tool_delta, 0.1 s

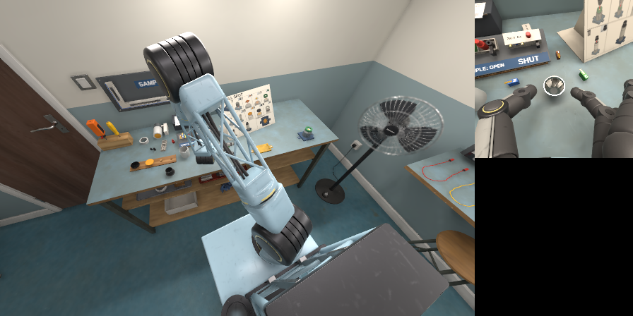R -156 787 698, 0 65 76, 100 1 -1, 65, tips 0 -45 176, 30 124 157, 0 43 178, -30 122 159. Base. Camera 857, 0 79 62, 100 0 0

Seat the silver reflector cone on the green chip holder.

R496501520499500499501t500500500i500500500m500499500r500503497 B500500500
